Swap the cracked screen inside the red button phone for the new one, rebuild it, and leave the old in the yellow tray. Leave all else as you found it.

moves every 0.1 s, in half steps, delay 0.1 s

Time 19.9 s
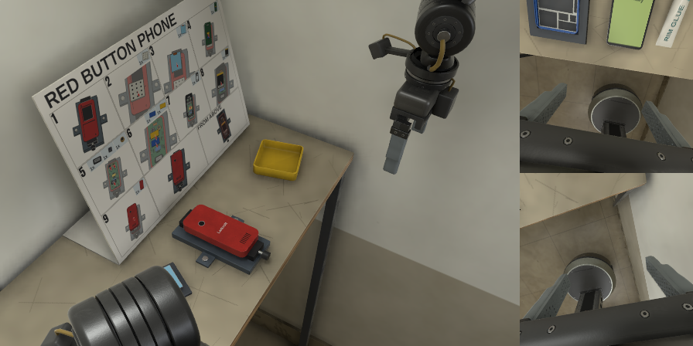C544 R566629397500600500554500584110e565514354 L485640292500600500555500584110e547601252

hold
B503500505
B511500519
L499502499 B522501537
R490502499 L491506497 B530501551
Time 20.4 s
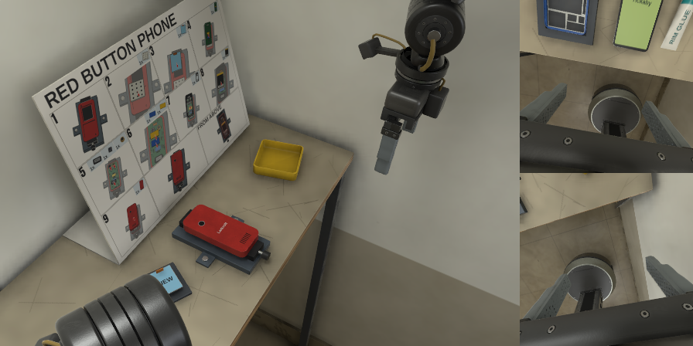C544 R556629395499600500550500587110e556514353 L480639286499600500550501587110e543601249

R486504498 B536502559
B538502563
B536502561
B530502551
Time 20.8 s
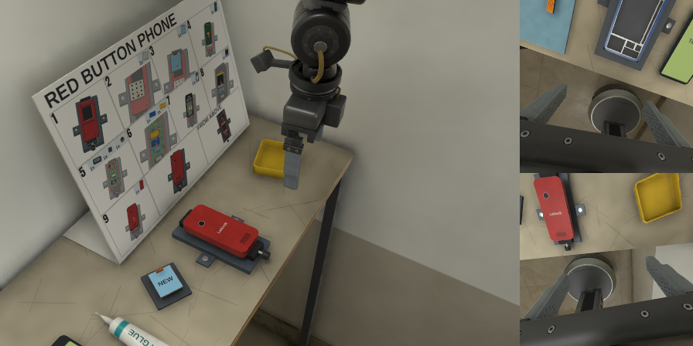C544 R516630385500600500533500594110e527514344 L462641265500600500533500594110e533601240

B522501537
R507496501 B512500518
hold
R509498505 L506494505
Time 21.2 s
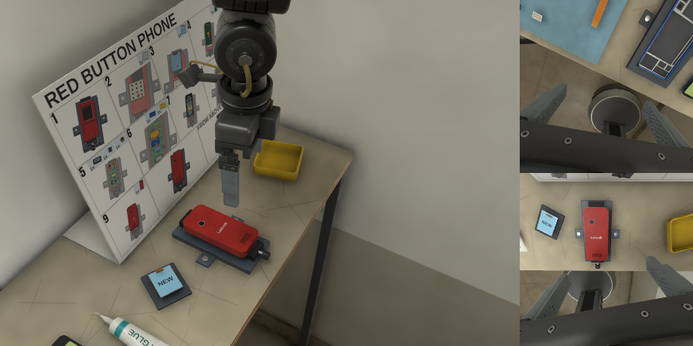C544 R503629380501600500526500597110e516514339 L458641255500600500526500596110e530601236

hold
hold
hold
hold
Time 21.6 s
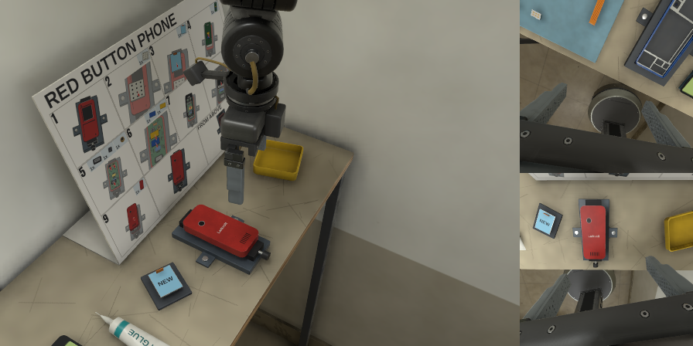C544 R504629380500600500526500597110e516514340 L458640256500600500526500596110e530601236

hold
hold
hold
hold
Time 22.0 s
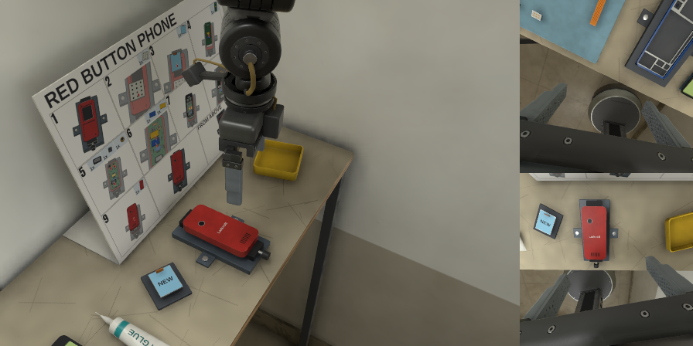C544 R504629380500600500526500597110e516514339 L458640256500600500526500596110e530601236

R496500499500502500460
R480496498500512500460e500506497
R463494498500524500460e498510493
R456498497500530500466
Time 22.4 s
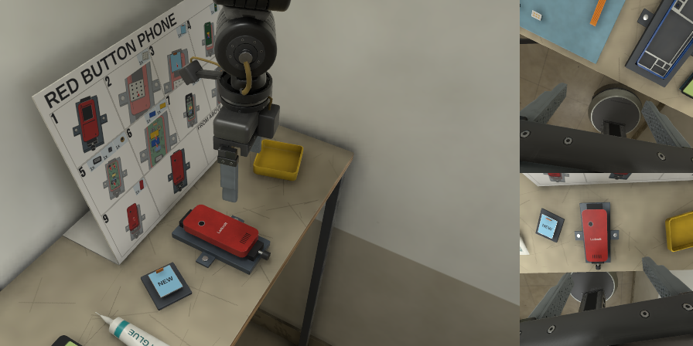C544 R500629380500600500534500594086e516515339 L458640256500600500526500596110e530601236

R458504499500528500500
R474506498500518500500
hold
hold
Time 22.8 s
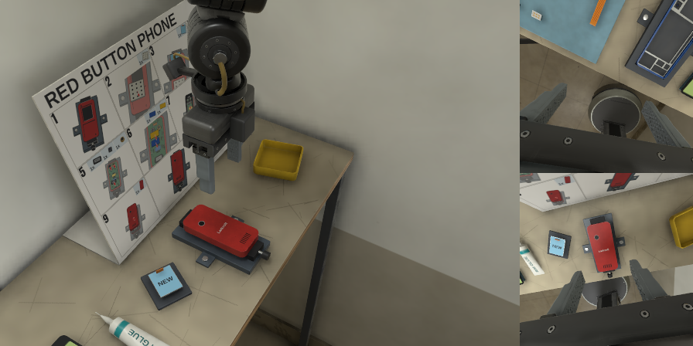C544 R494629380500600500547500588066e516516340 L458640256500600500526500596110e530601236

hold
hold
hold
R499500501
hold
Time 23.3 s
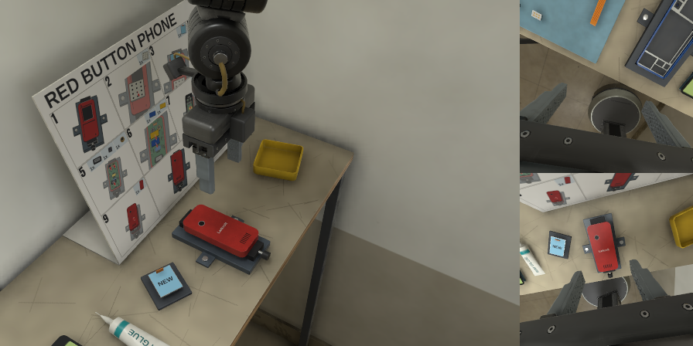C544 R494629379500600500546500589066e516516340 L458640256500600500526500596110e530601236

hold
hold
R501512499
R500530497500502500500
R500556497e499554501
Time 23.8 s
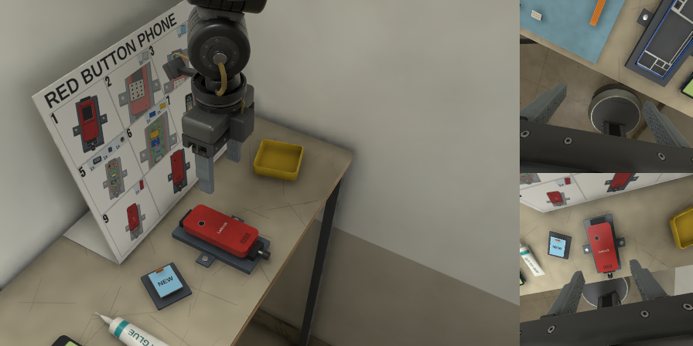C544 R494631379500600500547500589066e516518341 L458640256500600500526500596110e530601236

R500576494e501570501
R501586493500502500500
R498582493
R500564494
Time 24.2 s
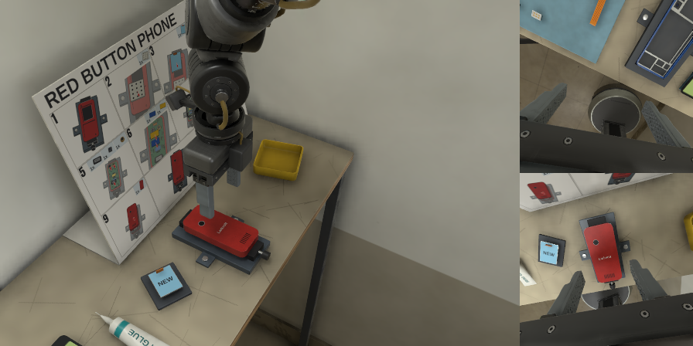C544 R494646378501600500548500588066e516533342 L458640256500600500526500596110e530602236

R500542497e507546498
R500520500e505528494
hold
hold
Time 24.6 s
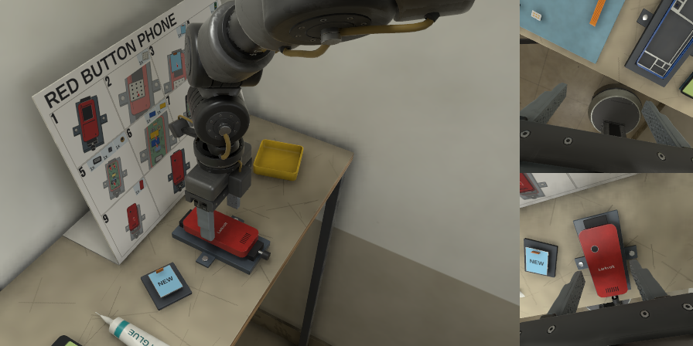C544 R494654378500600500548500588066e517539342 L458640256500600500526500596110e530601236

R500498500
hold
hold
R500518500
R500534500
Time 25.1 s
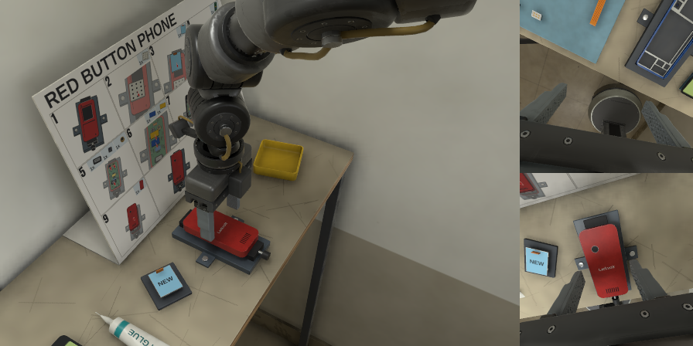C544 R494655378500600500548500588066e518540342 L458640256500600500526500596110e530601236

R500534500
R500518500499502501500
R500506500
R501502499
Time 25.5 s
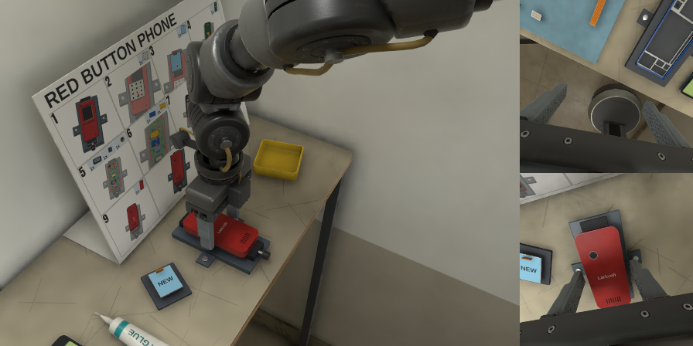C544 R494660378500600500549501587066e519544344 L458640256500600500526500596110e530601236

hold
R500500500500500500478
hold
hold
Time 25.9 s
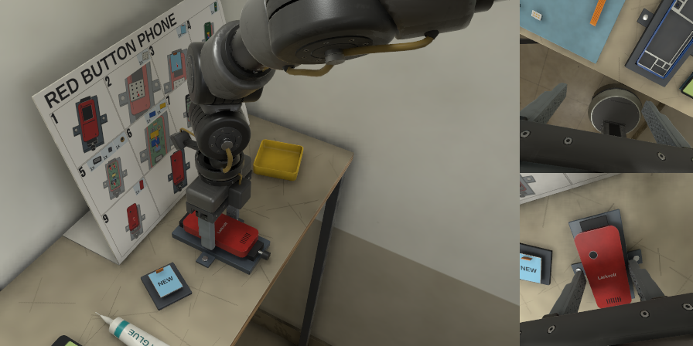C544 R494660378500600499549501587053e519544344 L458640256500600500526500596110e530601236

hold
hold
R500492500
R500486500
R500476500
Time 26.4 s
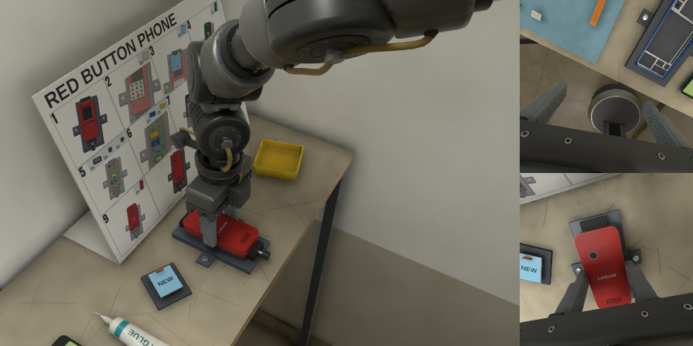C544 R494658378500600499549501587053e518543344 L458640256500600500526500596110e530601236

R503474503
R506474522
R512482546
R518492574
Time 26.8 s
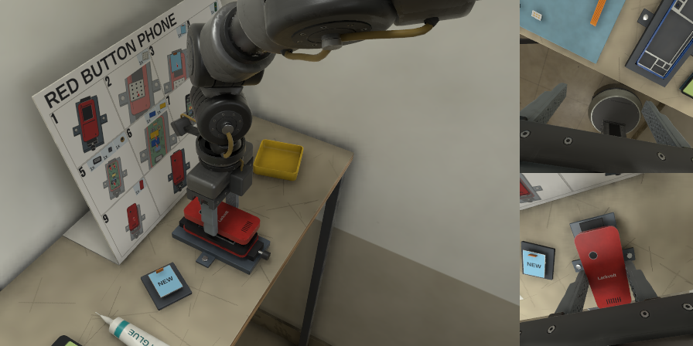C544 R495654382500600500549500587053e518540345 L458640256500600500526500596110e530601236

R522502594
R523526593500500500500
R520548579e531566567
R513556548
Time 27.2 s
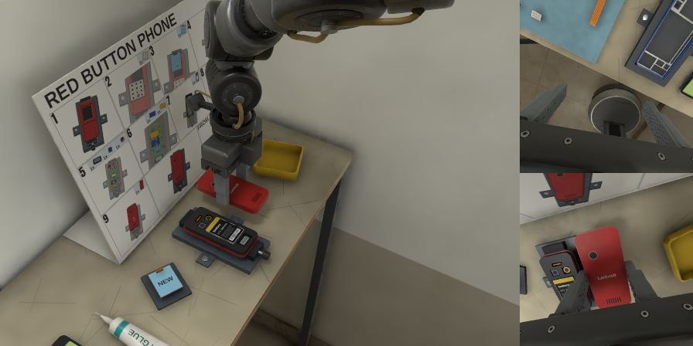C544 R499658400500600499549500587053e522547360 L458640256500600500526500596110e530601236

R505552521
R500534506
R501520501
hold
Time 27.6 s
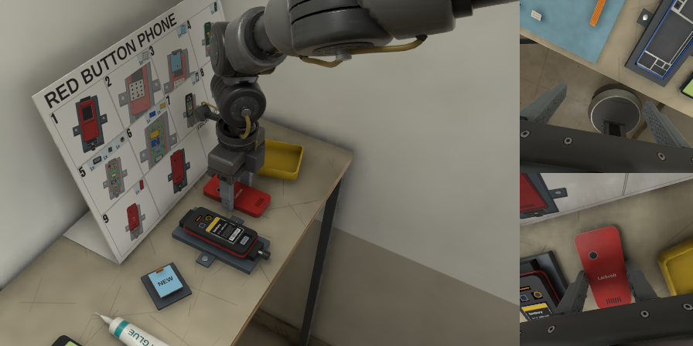C544 R499666403500600500549500587053e525555365 L458640256500600500526500596110e530601236

hold
R500502500
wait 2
R500502500500500500510
R500502500500500500508
hold
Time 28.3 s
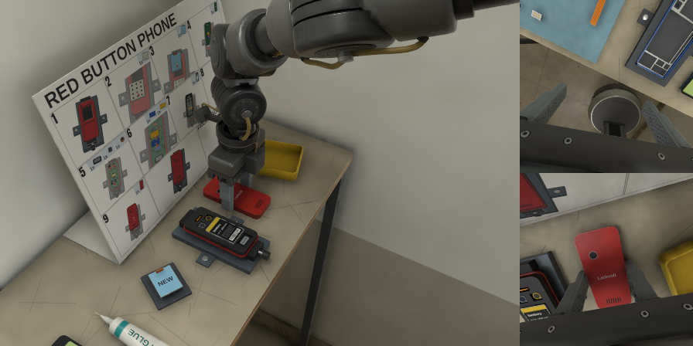C544 R499666403500600500549500587055e526555365 L458640256500600500526500596110e530601236

hold
R500490500
R500476500
R500460494
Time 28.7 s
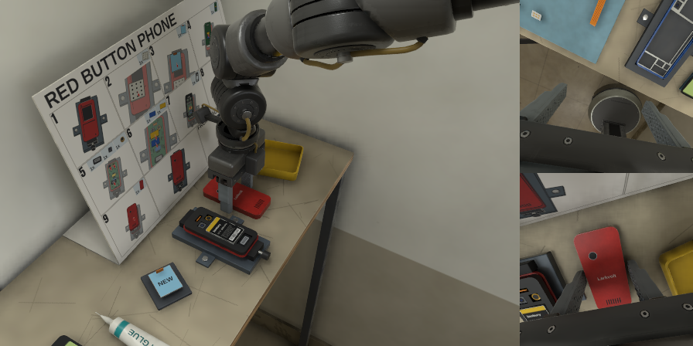C544 R499665403500600500549501587061e525554364 L458640256500600500526500596110e530601236

R498450485
R492448462500500500481
R489456430
R485472407e478466409
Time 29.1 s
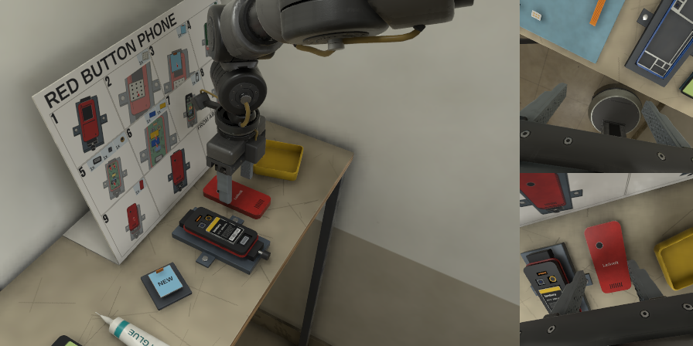C544 R499656398499600500549501587061e520546353 L458640256500600500526500596110e530601236

R485486399e486474410
R487500414e493486431
R491508442e500496453
R496510469e501502476
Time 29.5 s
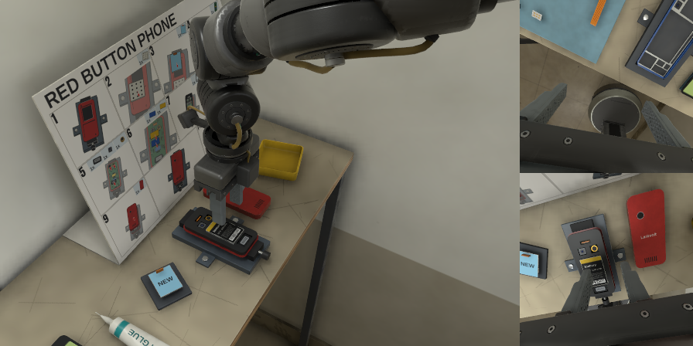C544 R496653379500600500549500587042e518543339 L458640256500600500526500596110e530601236

R500506489500498500500e500500492
Re500500497
hold
hold
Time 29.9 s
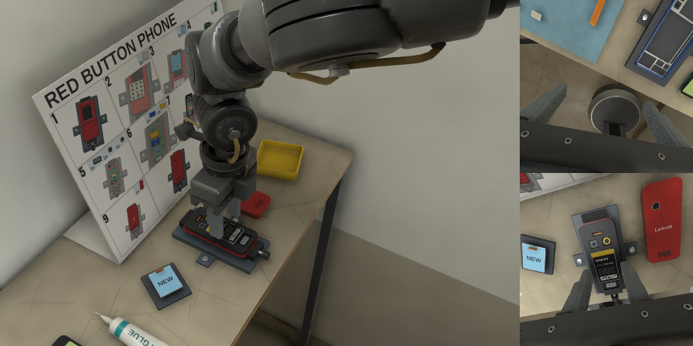C544 R496654377500600500548500588042e518543337 L458640256500600500526500596110e530601236

R500512500
R500524500
R500524500
R499514501
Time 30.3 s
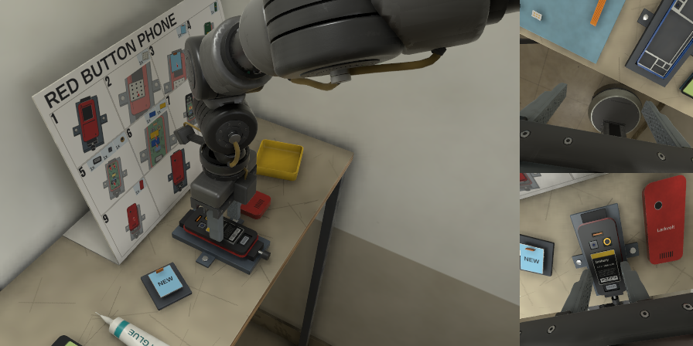C544 R496657377500600500548500588042e519546338 L458640256500600500526500596110e530601236

hold
hold
R501502499500500500483
hold
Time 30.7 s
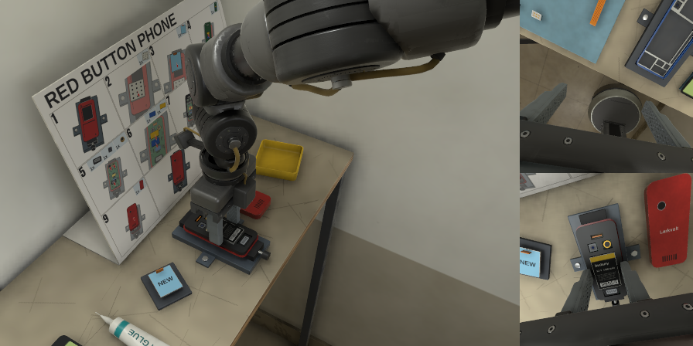C544 R496658377500600500548500588042e519546339 L458640256500600500526500596110e530601236

hold
hold
R500500500
R500496500
R500490500
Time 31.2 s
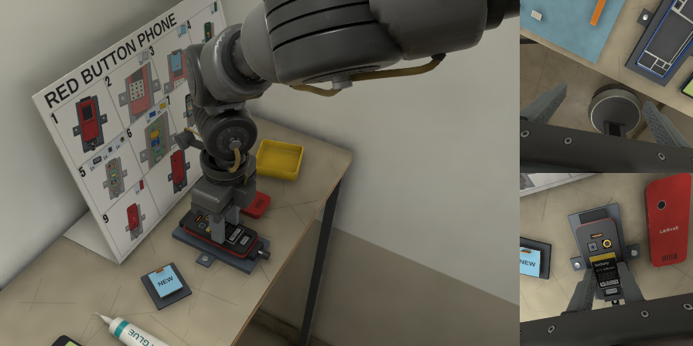C544 R496658377500600500548500588033e519546338 L458640256500600500526500596110e530601236

R500484500
R504478501
R522478512
R543480527
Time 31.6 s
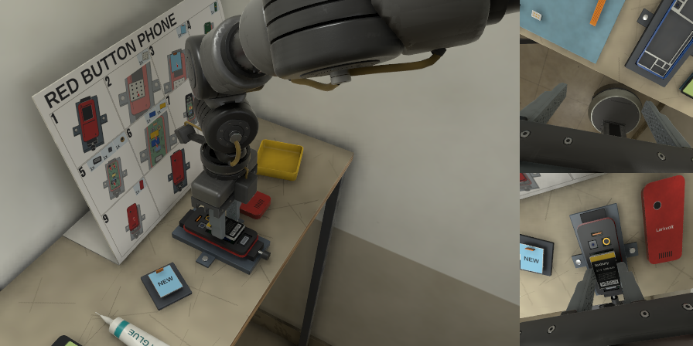C544 R497654378499600500548500588033e518543337 L458640256500600500526500596110e530601236

R569488543e498492517
R587498554
R590524553
R578546545
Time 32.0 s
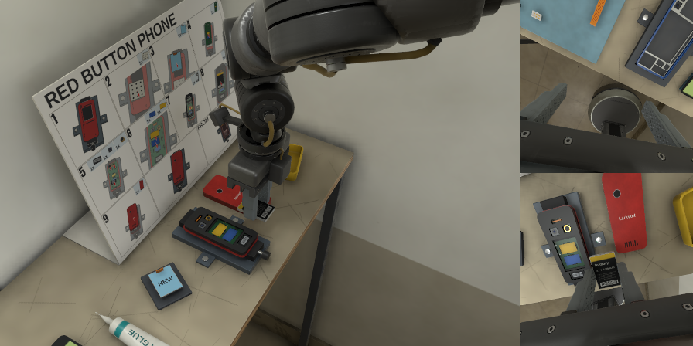C544 R513655387499600500548500588033e519545342 L458640256500600500526500596110e530601236

R551556531
R522552515
R507538504
R503520500
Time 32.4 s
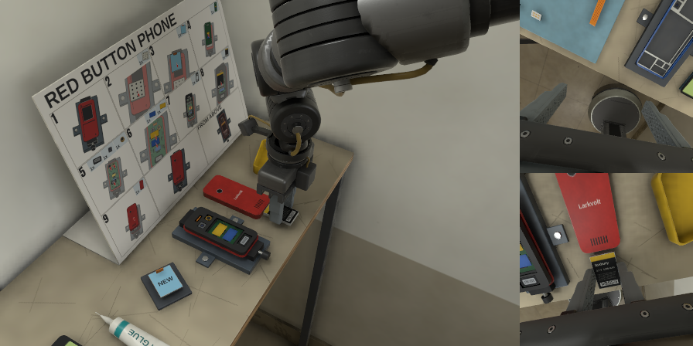C544 R519665392500600500548500588033e522554347 L458640256500600500526500596110e530601236

R501508499
hold
hold
R499502499
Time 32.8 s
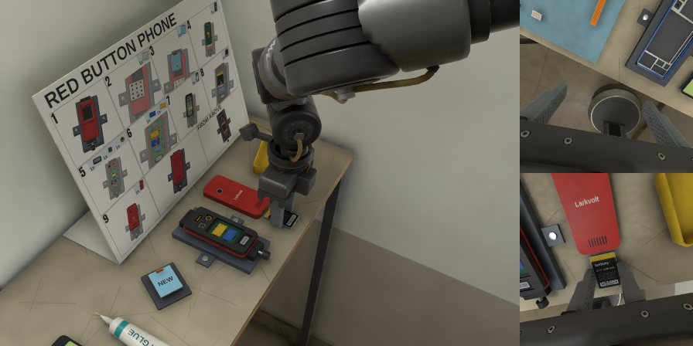C544 R520666392500600500548500588033e522554347 L458640256500600500526500596110e530601236

hold
R499502499500500500510
R500502500500500500508
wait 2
R499492499
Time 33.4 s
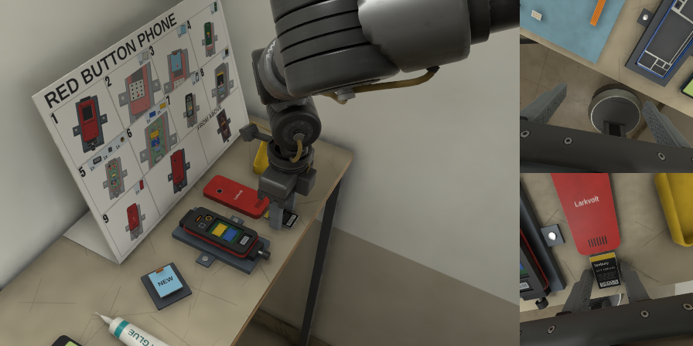C544 R520666392500600500548500588041e522554347 L458640256500600500526500596110e530601236

R499480499
R494462497e488468495
R487448493
R461448480499500499521
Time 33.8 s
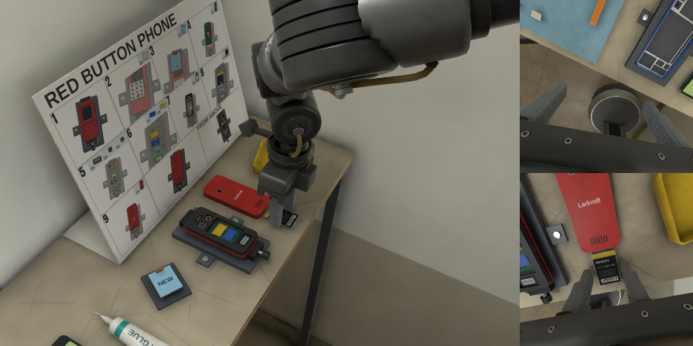C544 R519661391499600500548500588041e520549345 L458640256500600500526500596110e530601236

R431458463
R411476452
R403490451
R416502458
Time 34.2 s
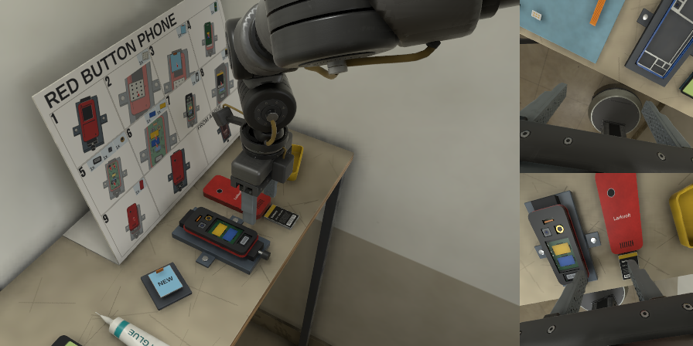C544 R505654383500600499548500588062e518544340 L458640256500600500526500596110e530601236

R441506470
R468508481e500500503
R487504493
hold
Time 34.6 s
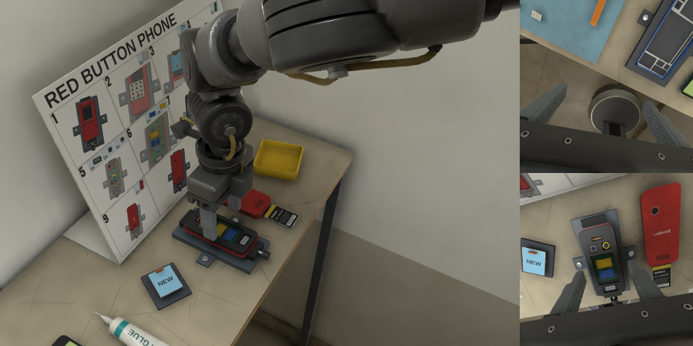C544 R494655378501600500548500588062e518544340 L458640256500600500526500596110e530601236

R500500500
hold
R500502500
R500514500501502501500
R500526500
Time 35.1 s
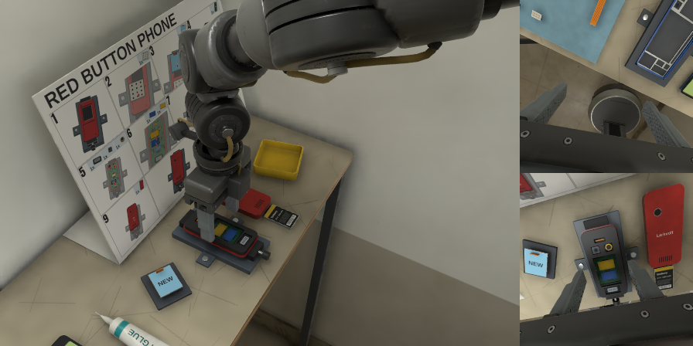C544 R494656378500600500548500587062e519544340 L458640256500600500526500596110e530601236

R503526500
R501516501
hold
hold
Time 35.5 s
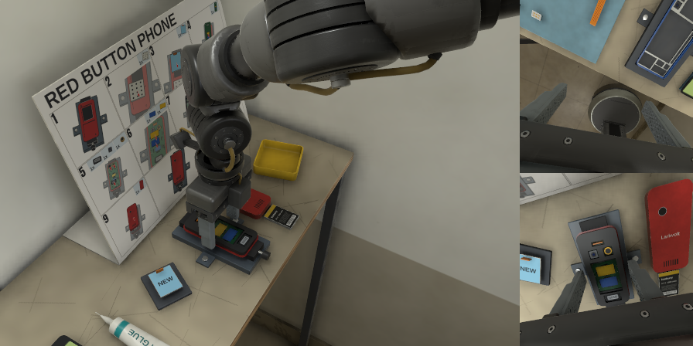C544 R494660378500600500549500587062e519547341 L458640256500600500526500596110e530601236

hold
R500500500500500500479
hold
hold
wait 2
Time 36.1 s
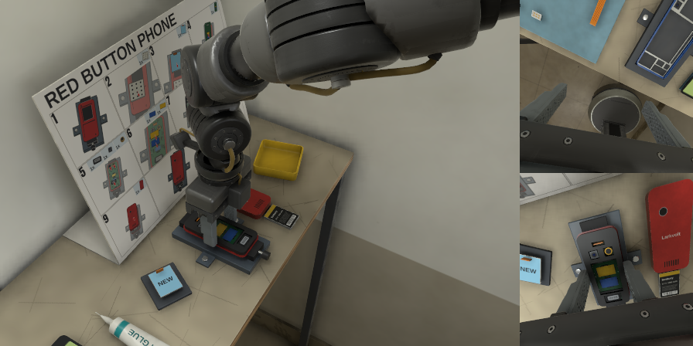C544 R494660378500600500549500587049e519547341 L458640256500600500526500596110e530601236

hold
R500498500
R500492500
R500488500
R500482500
R501480499
R501478499
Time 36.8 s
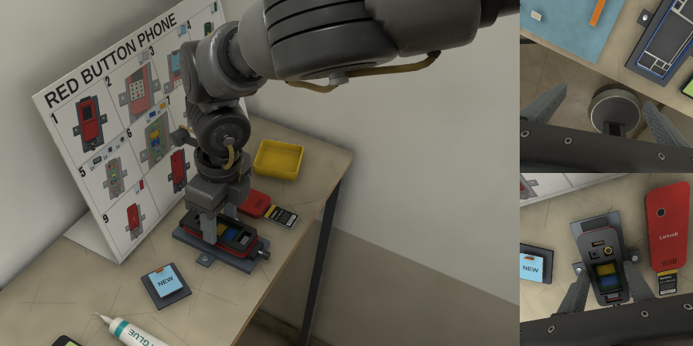C544 R494657378500600500549500587049e519545340 L458640256500600500526500596110e530601236

R503480511
R508484532
R515490557
R521494583e505500568
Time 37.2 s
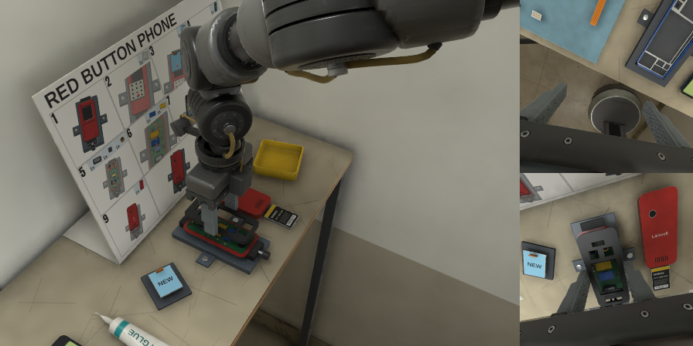C544 R495654382500600500549500587049e518544343 L458640256500600500526500596110e530601236

R523508590
R522524588
R517540567
R511544541
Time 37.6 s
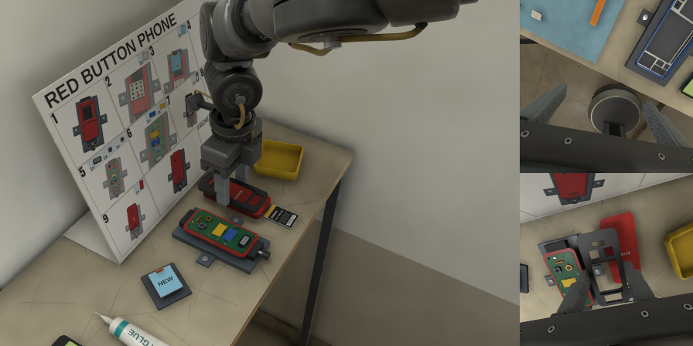C544 R499656399500600500549500587049e522549359 L458640256500600500526500596110e530601236

R503536514
R500524503
R501512499
hold
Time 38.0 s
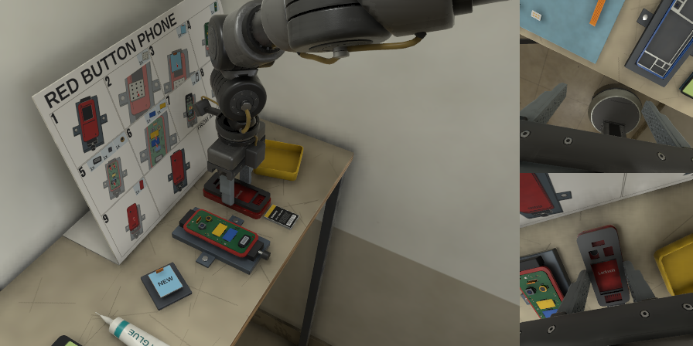C544 R499663403500600500549500587049e524554363 L458640256500600500526500596110e530601236

R500502500
hold
hold
R500502500500500500510
R500502500500500500508
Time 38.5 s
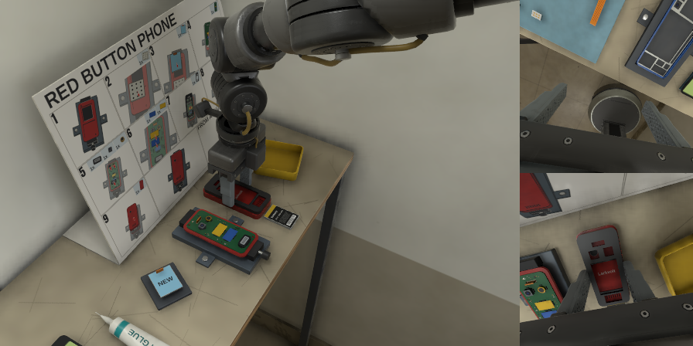C544 R500663403500600500549500587049e524554363 L458640256500600500526500596110e530601236

hold
hold
R500496500
R500486500
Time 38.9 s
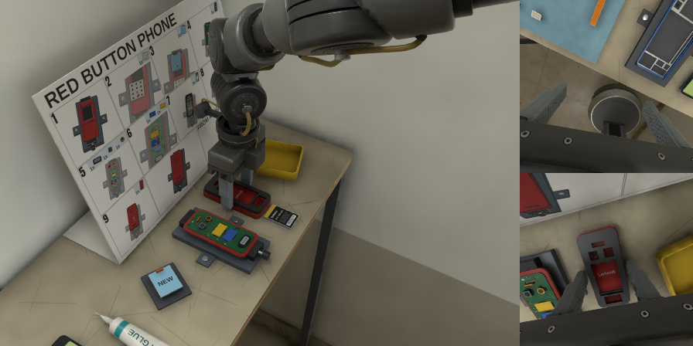C544 R500664403500600500549500587057e524554363 L458640256500600500526500596110e530601236

R500474497
R498462487
R493456472500498500494e478460465
R485462443e475460444
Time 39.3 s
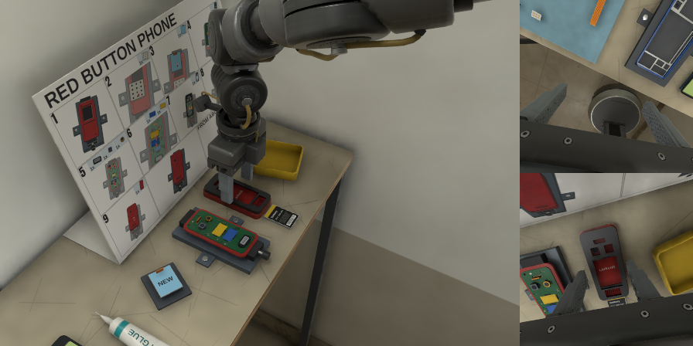C544 R499658401500600500549500587057e521548358 L458640256500600500526500596110e530601236

R480476419
R478490406
R480498413
R485506437
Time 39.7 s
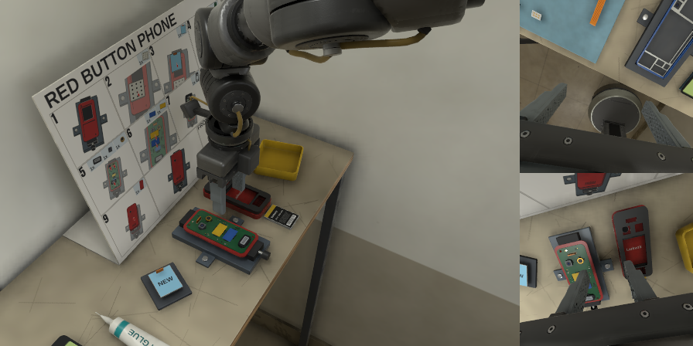C544 R496654385500600500548500588051e518544343 L458640256500600500526500596110e530601236

R490510461
R497508483
hold
hold
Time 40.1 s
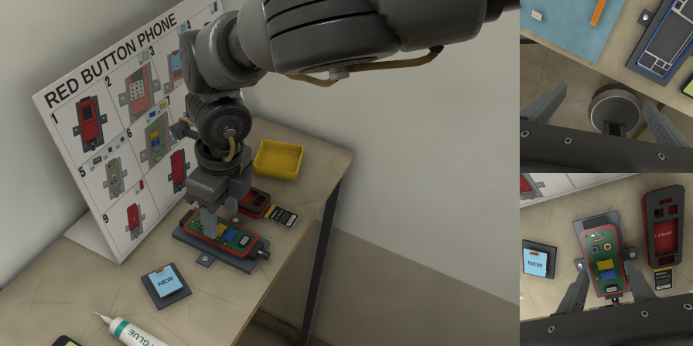C544 R494655378500600500548500588051e519544339 L458640256500600500526500596110e530601236

hold
R500516500
R500532500
R500532500
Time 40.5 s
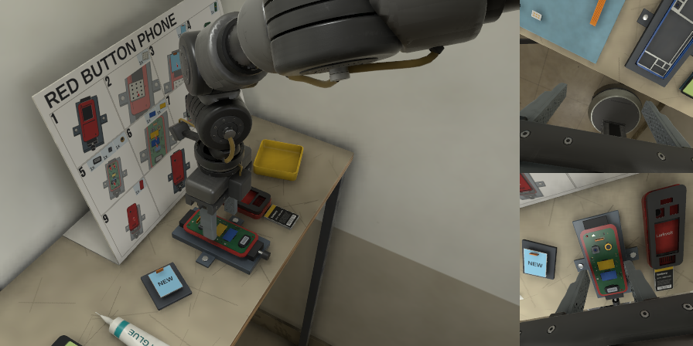C544 R494657378500600500548500588051e519547340 L458640256500600500526500596110e530601236

R500518500
R500506500500500500500
hold
hold
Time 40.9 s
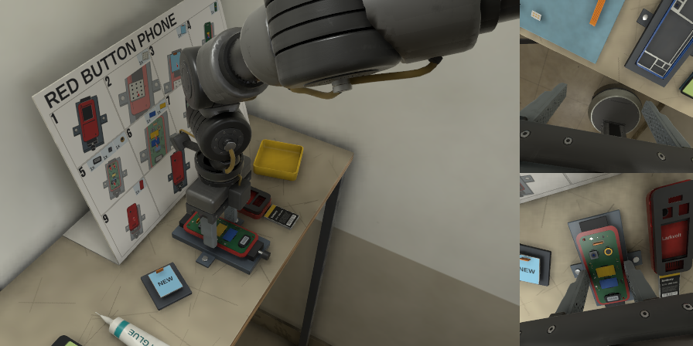C544 R494660378500600500548500588051e520548341 L458640256500600500526500596110e530601236

R500502500500500500484
hold
hold
hold
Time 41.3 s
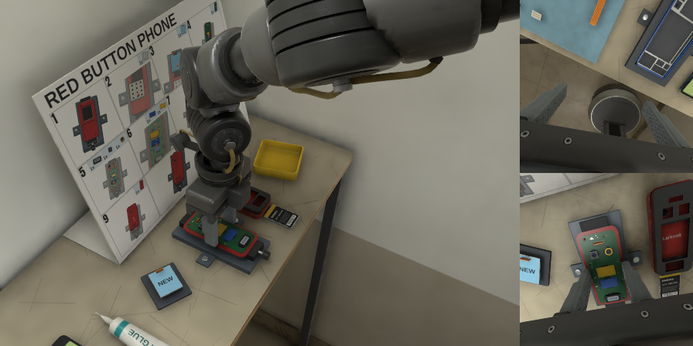C544 R494660378500600500548500588044e520548341 L458640256500600500526500596110e530601236

hold
R501498499
R501492499e496488499
R500484500
R500476503
R503472517
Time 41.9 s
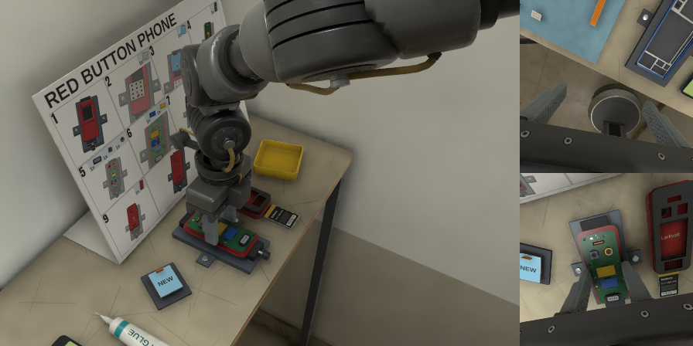C544 R494658378500600500548500588044e519546340 L458640256500600500526500596110e530601236

R510474536
R515482563
R518492583
R522510588
